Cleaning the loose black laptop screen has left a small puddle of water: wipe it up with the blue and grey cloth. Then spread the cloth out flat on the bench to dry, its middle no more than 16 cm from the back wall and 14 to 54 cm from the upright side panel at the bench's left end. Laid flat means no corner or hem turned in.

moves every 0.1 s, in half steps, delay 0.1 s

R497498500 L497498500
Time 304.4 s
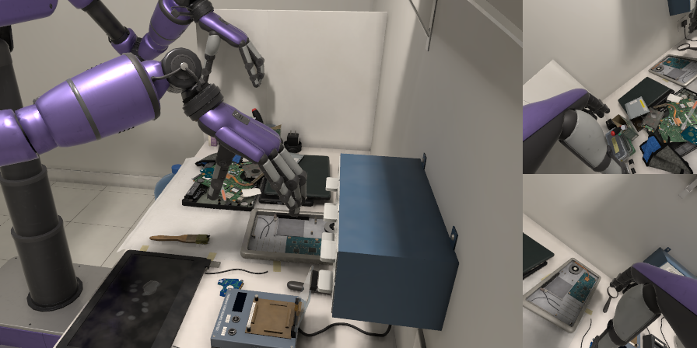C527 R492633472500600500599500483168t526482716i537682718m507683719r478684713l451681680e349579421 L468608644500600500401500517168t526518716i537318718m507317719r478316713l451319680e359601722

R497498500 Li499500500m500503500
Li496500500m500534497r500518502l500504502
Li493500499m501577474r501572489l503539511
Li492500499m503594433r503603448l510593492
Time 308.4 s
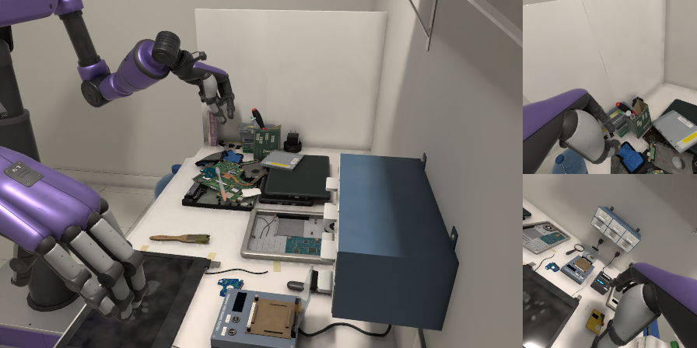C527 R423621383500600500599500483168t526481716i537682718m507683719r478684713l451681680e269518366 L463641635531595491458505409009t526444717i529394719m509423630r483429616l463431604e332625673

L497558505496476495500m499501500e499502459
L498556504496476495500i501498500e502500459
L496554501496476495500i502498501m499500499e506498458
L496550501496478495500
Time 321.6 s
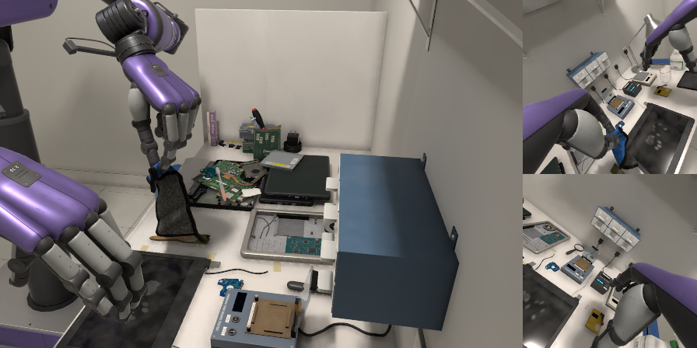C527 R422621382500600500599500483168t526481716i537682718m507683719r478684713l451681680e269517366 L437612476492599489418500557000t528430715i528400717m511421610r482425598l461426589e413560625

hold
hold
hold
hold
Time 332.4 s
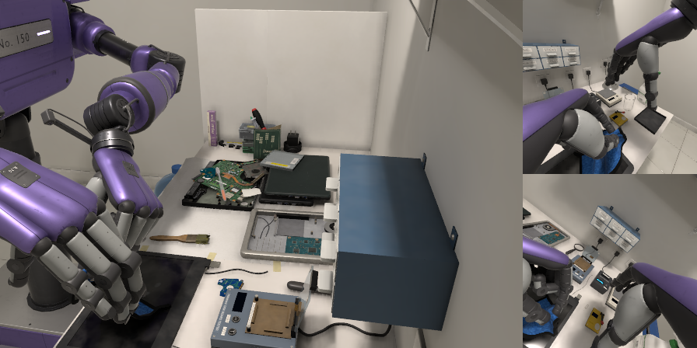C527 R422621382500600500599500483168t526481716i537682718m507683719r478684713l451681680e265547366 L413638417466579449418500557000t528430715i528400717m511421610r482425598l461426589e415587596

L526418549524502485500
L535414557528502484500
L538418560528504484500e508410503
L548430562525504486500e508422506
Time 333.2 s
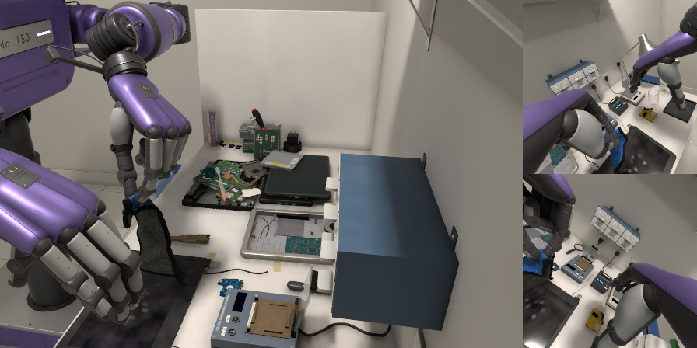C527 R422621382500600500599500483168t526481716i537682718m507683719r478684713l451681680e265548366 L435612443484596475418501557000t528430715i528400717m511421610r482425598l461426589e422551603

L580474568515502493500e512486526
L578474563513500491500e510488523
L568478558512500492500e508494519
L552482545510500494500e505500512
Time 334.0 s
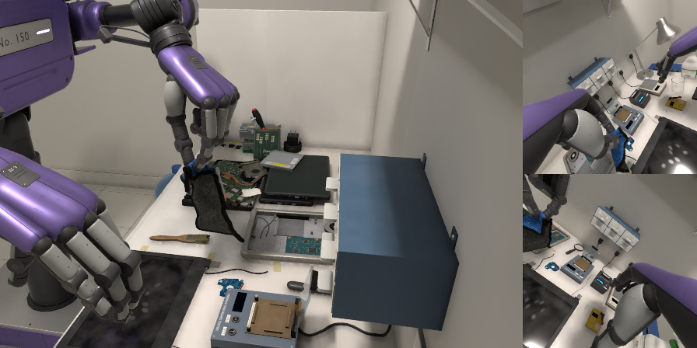C527 R422621382500600500599500483168t526481716i537682718m507683719r478684713l451681680e265547366 L459605463491599488418499558000t528430715i528400717m511421610r482425598l461426589e426541615

L494496500
hold
hold
hold
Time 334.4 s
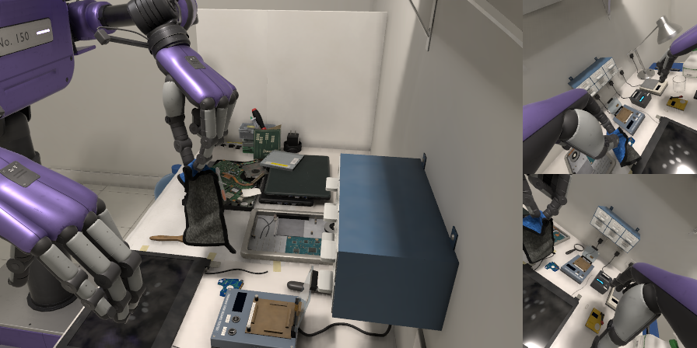C527 R422621382500600500599500483168t526481716i537682718m507683719r478684713l451681680e265547366 L459604463492599489418500557000t528430715i528400717m511421610r482425598l461426589e426540614

L497498503
hold
L497498503
hold
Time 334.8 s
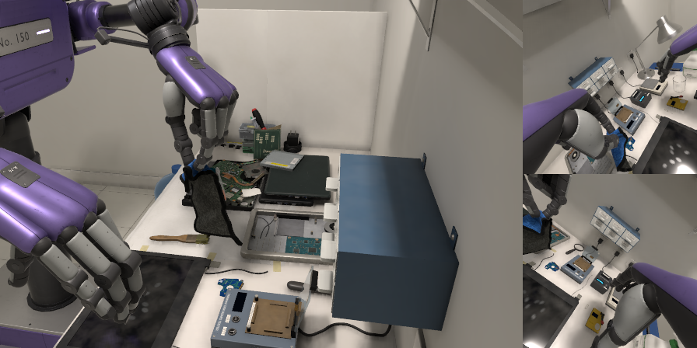C527 R422621382500600500599500483168t526481716i537682718m507683719r478684713l451681680e265547366 L459604463492599489418500557000t528430715i528400717m511421610r482425598l461426589e426540614

hold
hold
hold
hold
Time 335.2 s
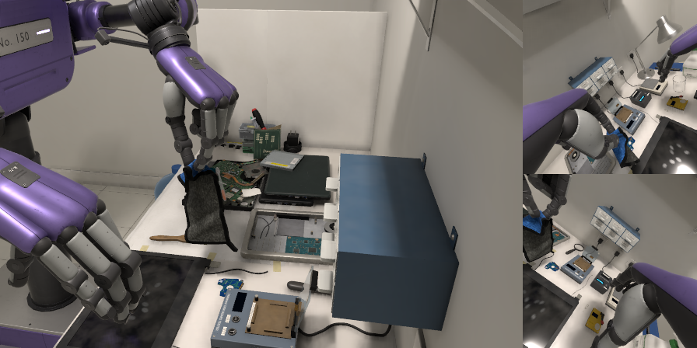C527 R422621382500600500599500483168t526481716i537682718m507683719r478684713l451681680e265547366 L459605463492599489418500557000t528430715i528400717m511421610r482425598l461426589e426540614

L498496501
L501494502
L507488502
L514480501502502499500e496520483
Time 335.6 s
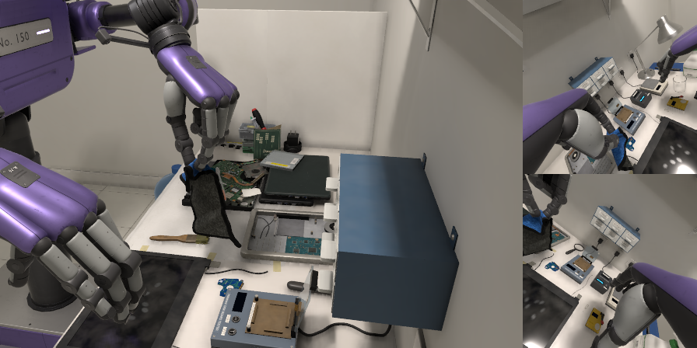C527 R422621382500600500599500483168t526481716i537682718m507683719r478684713l451681680e265547366 L460604463492599489418500557000t528430715i528400717m511421610r482425598l461426589e426540614

L523474502e496524483
L530470504502500496500e495522478
Re533580490 L538462507e497522481
L544458512502498496500e493522477
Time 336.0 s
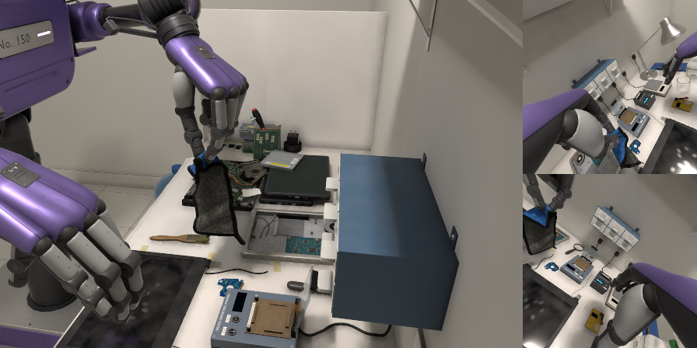C527 R422621382499600500599501483168t526481716i537682718m507683719r478684713l451681680e265548366 L467598464494599490418500558000t528430715i528400717m511421610r482425598l461426589e425542612

L554454514502496496500e491518474
Re536578490 L561456522503496495500e489522472
L570454527502496493500e492524475
L581448536502494493500e489510475
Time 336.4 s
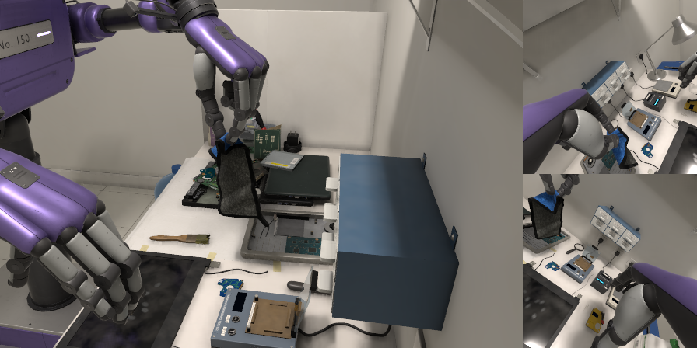C527 R422621382500600500599500483168t526481716i537682718m507683719r478684713l451681680e265549366 L479589467496600492417501556000t528430715i528400717m511421610r482425598l461426589e424543609

L587452549503492492500e488512471
Re535578491 L598454558503490492500e489510475
L609458572505488490500e489502478
L618458591505486490500e488496484
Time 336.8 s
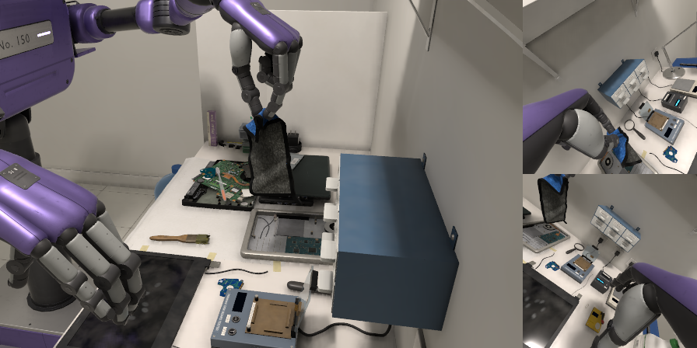C527 R422621382500600500599500483168t526481716i537682718m507683719r478684713l451681680e265548366 L504577480500600496414502551000t528430715i528400717m511421610r482425598l461426589e422542606

L621470613506482489500e492502488
L627482626507480486500e502508496
L630496642508478488500e501512504
L622510654509478489500e505510509
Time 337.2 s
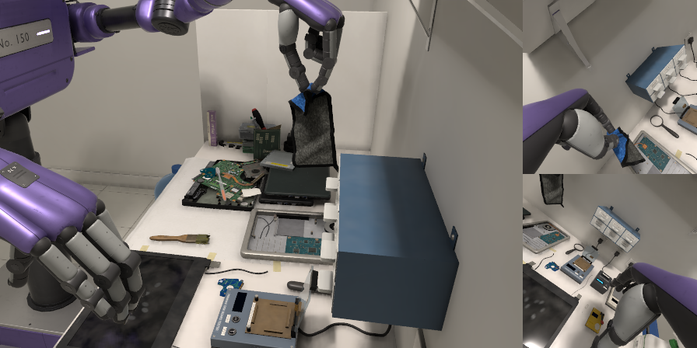C527 R422621382500600500599500483168t526481716i537682718m507683719r478684713l451681680e265548366 L532572506505600501408504539000t527430715i528400717m511421610r482425598l461426589e423543608

L611520663509476489500t500495499e513516521
L601530664509476489500e517528525
Re535580491 L592540666509478489500e516538528
L581552665511478491500e515546529
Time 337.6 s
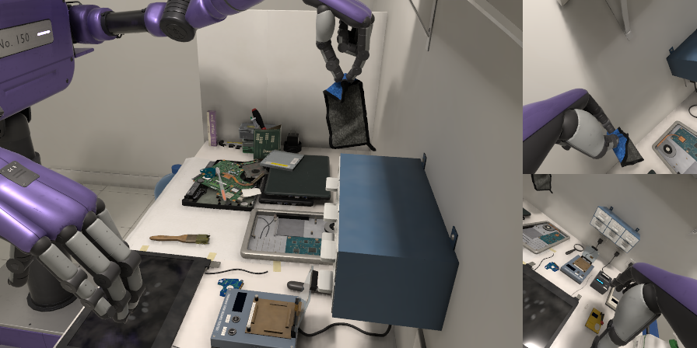C527 R422621382500600500599500483168t526481716i537682718m507683719r478684713l451681680e265548366 L554576537508600506404506526000t527429715i528400718m511421610r482425598l461426589e428548616

L569552663511480491500e515544529
L554554654513482494500e507540523
L542554638512482495500e504536520
L532560620513484497500e501534510
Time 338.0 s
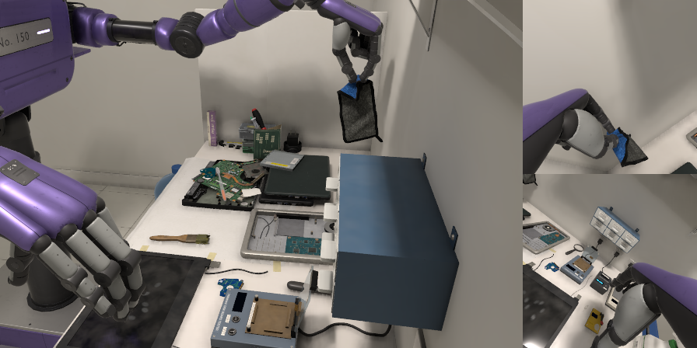C527 R422620382500600500599500483168t526481716i537682718m507683719r478684713l451681680e265548366 L569587572510599512401509513000t526429716i528400718m511421610r482424598l461426589e433563628

L526548607512486495500e499528508
L515544598510488497500e500522506
L509540587510490497500e498522504
L507542576510492499500e496516501
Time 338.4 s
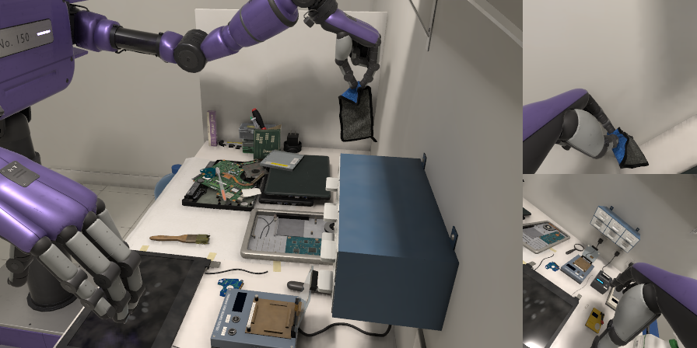C527 R422620382500600500599500483168t526481716i537682718m507683719r478684713l451681680e265549366 L575599598511598517401511503000t526429716i528400718m511421610r482424598l461426589e433581637

L505542567510492499500e497512497
L501536560509492498500e499510496
L499528551507494499500e497504497
L498522544507494499500e499498496
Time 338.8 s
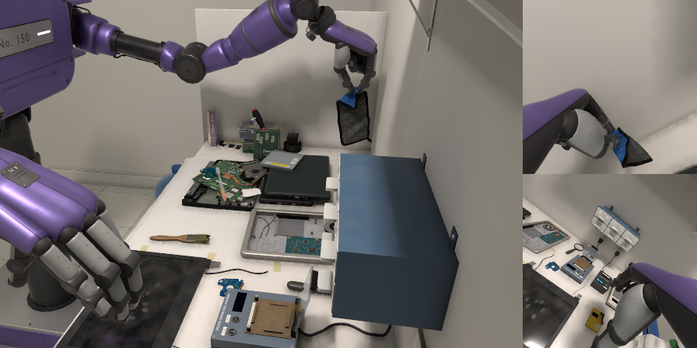C527 R422621382500600500599500483168t526481716i537682718m507683719r478684713l451681680e265549366 L576606610511597521401512499000t526429716i528400718m511421610r482424598l461426589e432589639

L497522537e502494493
L497518527e502492493
L496512520503498500500e502486493
L496504514
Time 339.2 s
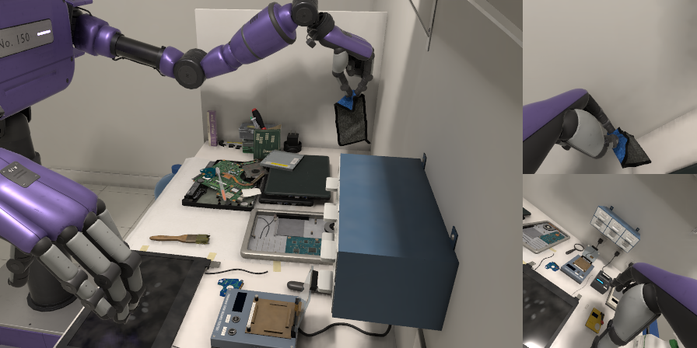C527 R422621382500600500599500483168t526481716i537682718m507683719r478684713l451681680e265549366 L576612618511597523401512497000t526429716i528400718m511421610r482424598l461426589e431596641

L498498507
L497498503503498500500
hold
hold
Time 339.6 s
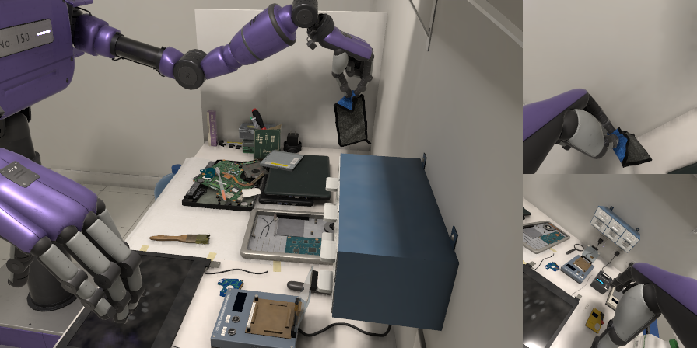C527 R422621382500600500599500483168t526481716i537682718m507683719r478684713l451681680e265549366 L576612619510596525401512496000t526429716i528400718m511421610r482424598l461426589e431595641

hold
hold
hold
hold
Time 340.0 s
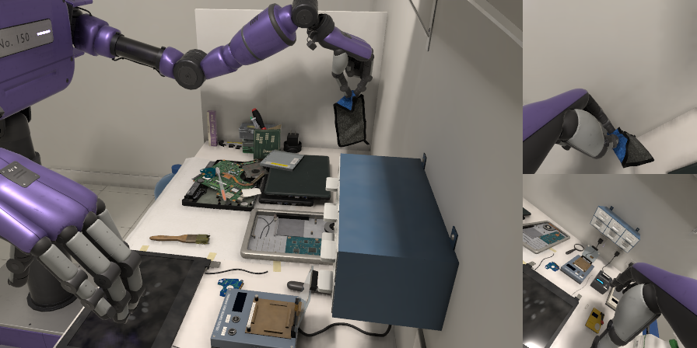C527 R422621382500600500599500483168t526481716i537682718m507683719r478684713l451681680e265549366 L576612619510596525401512496000t526429716i528400718m511421610r482424598l461426589e431595641

hold
hold
hold
hold
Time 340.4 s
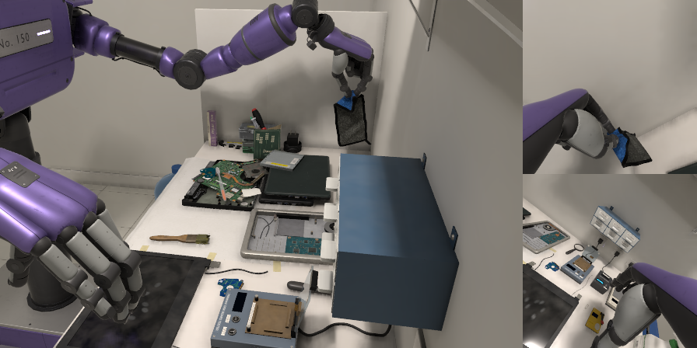C527 R422621382500600500599500483168t526481716i537682718m507683719r478684713l451681680e265549366 L576612619510596525401512496000t526429716i528400718m511421610r482424598l461426589e431595641

hold
hold
hold
hold
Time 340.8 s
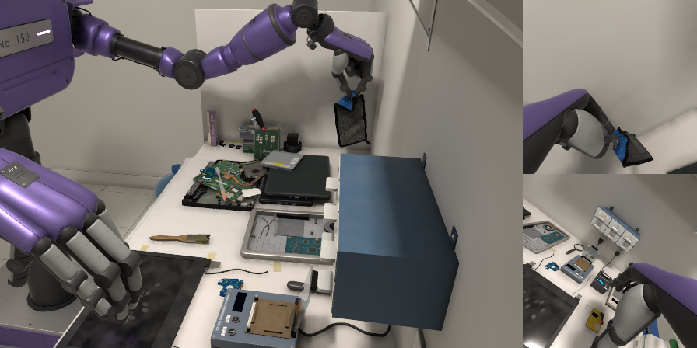C527 R422621382500600500599500483168t526481716i537682718m507683719r478684713l451681680e265549366 L576612619510596525401512496000t526429716i528400718m511421610r482424598l461426589e431595641

hold
hold
hold
hold
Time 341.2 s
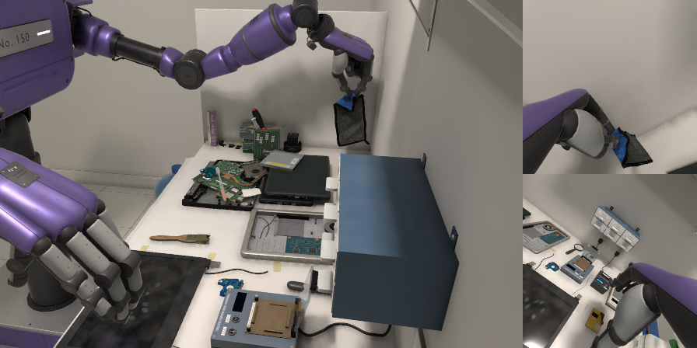C527 R422621382500600500599500483168t526481716i537682718m507683719r478684713l451681680e265549366 L576612619510596525401512496000t526429716i528400718m511421610r482424598l461426589e431595641

hold
hold
hold
hold
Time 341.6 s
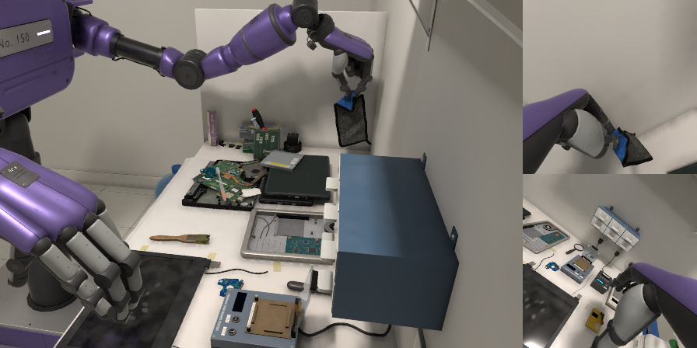C527 R422621382500600500599500483168t526481716i537682718m507683719r478684713l451681680e265549366 L576612619510596525401512496000t526429716i528400718m511421610r482424598l461426589e431595641

hold
hold
hold
L497516497
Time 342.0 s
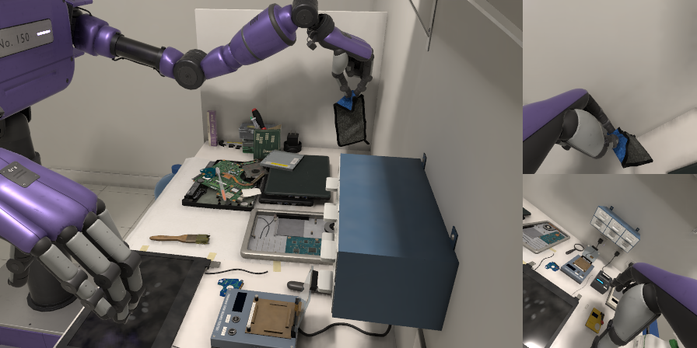C527 R422621382500600500599500483168t526481716i537682718m507683719r478684713l451681680e265549366 L576612619510596525401512496000t526429716i528400718m511421610r482424598l461426589e431595641

L498538494
L498566486499500498500
L498580476495500497500
L495578454489496496500e491518487
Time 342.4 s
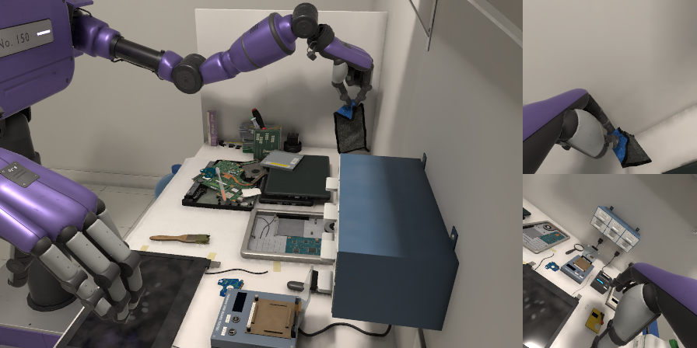C527 R422621382500600500599500483168t526481716i537682718m507683719r478684713l451681680e265549366 L577622617511597524401512496000t526429716i528400718m511421610r482424598l461426589e429599640

L491564437485494495500e495510488
L490554427483494496500e497498487
L489554425480494496500e499496490
L490556427480494496500e500494494
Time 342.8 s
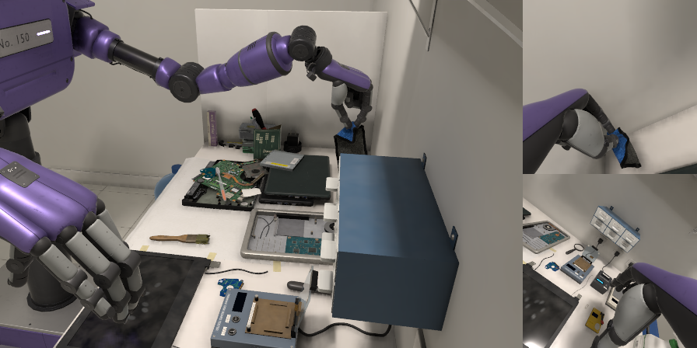C527 R422621382500600500599500483168t526481716i537682718m507683719r478684713l451681680e265549366 L576637602512598513401514490000t526429716i528400718m511421610r482424598l461426589e426607639

L488558428479494497500e500496487
L490558427479494497500e500494484
L489554425478494495500e501494489
L487546427478494495500e502490487
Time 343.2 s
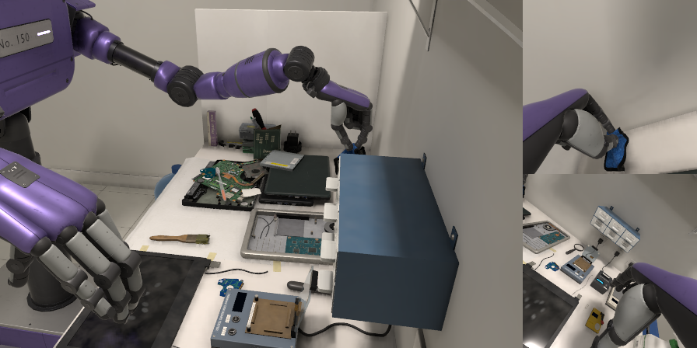C527 R422621382500600500599500483168t526481716i537682718m507683719r478684713l451681680e265549366 L574650584514599501403514483000t526429716i528400718m511421610r482424598l461426589e425611639

L484540426478494495500e503486485
L483532425478494495500e504482483
L480526425479494497500e503482479
L480518428479496497500e506480476
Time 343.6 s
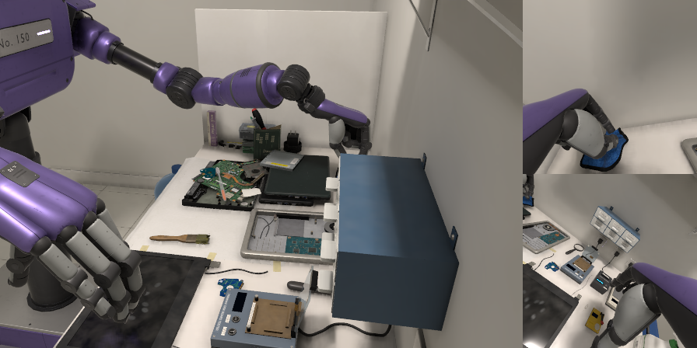C527 R422621382500600500599500483168t526481716i537682718m507683719r478684713l451681680e265548366 L572659566518597487404515475000t526429716i528400718m511421610r482424598l461426589e424612639

L480514430479496497500e505478478
L483508443483496499500e503474476
L487508461489500499500e505478475
L497512479497512497500e503484482
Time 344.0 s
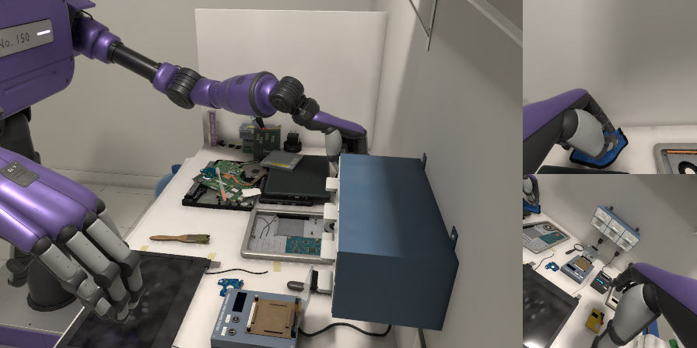C527 R422621382500600500599500483168t526481716i537682718m507683719r478684713l451681680e265549366 L568663551521595476406514469000t526429716i528400718m511421610r482424598l461426589e424613638

L505520493506524495500
L510524499509530492500
L511528501511532491500
L510528499509534489500
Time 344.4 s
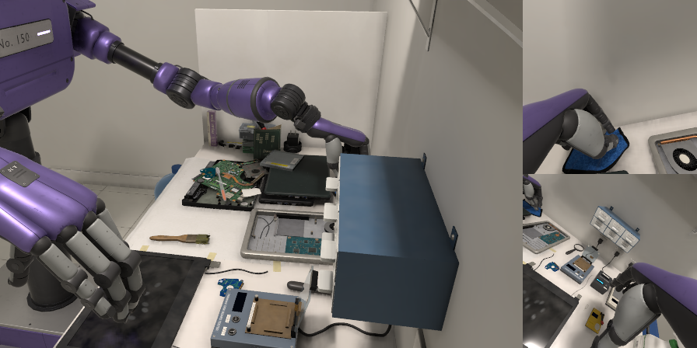C527 R422620382500600500599500483168t526481716i537682718m507683719r478684713l451681680e265548366 L570669549521595479402518487000t526429716i528400718m511421610r482424598l461426589e424613639

L508528501509534489500
L508524503509530489500
L508518506506524489500
L504508517502514493500
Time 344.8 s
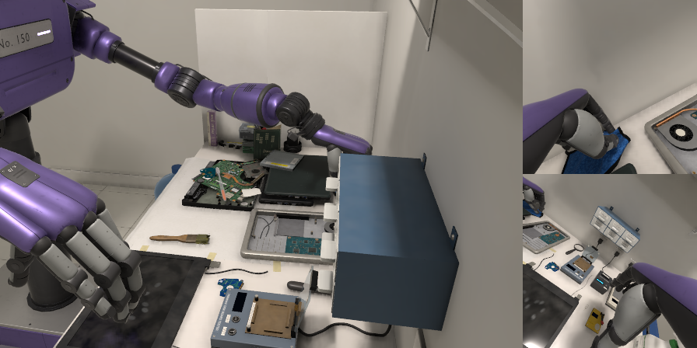C527 R422621382500600500599500483168t526481716i537682718m507683719r478684713l451681680e265548366 L573676549522596483404524515000t527429716i528400718m511421610r482424598l461426589e424613642

L503500534499504496500
L506496550
L507498557
L505500549
